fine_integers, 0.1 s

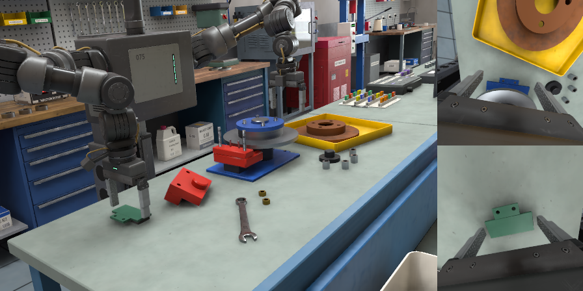R 394 -368 31, -1 0 -100, -100 0 1, 110. L 420 323 142, 0 0 -100, 100 -7 0, 110. Base. Camera 1210 -950 459, -63 72 -29, 76 64 -7
39400,-36793,3141,22139,-22224,-91,10956,42014,32294,14205,22908,21461,-38,10959,0,0,0

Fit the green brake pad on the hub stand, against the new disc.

39510,-36817,1626,22148,-22232,-77,10956,42042,32285,14199,22909,21462,-41,10959,5,0,-3
